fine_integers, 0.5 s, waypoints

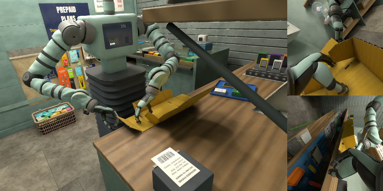R 343 -249 859, 72 -13 -69, 28 95 11, 9, tips 12 29 104, 18 49 105, 3 51 106. L 410 -111 874, 7 0 -100, -5 100 -1, 66, tips 12 1 104, 17 -80 105, 3 -77 105. Base. Camera 955 -521 1311, -72 55 -43, 63 78 -6
34345,-24857,85926,3897,22933,-155,856,1220,2879,10435,1771,4931,10494,319,5059,10578,40982,-11060,87402,-710,30667,-83,6643,1196,55,10410,1719,-8018,10510,331,-7676,10488,0,0,0

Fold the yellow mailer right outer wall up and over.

33468,-24954,85733,4035,22965,-541,901,1214,2884,10433,1778,5020,10544,318,4954,10477,41061,-11039,87345,-685,30681,-10,6735,1296,116,10442,1719,-7871,10528,330,-7890,10506,6,4,-4
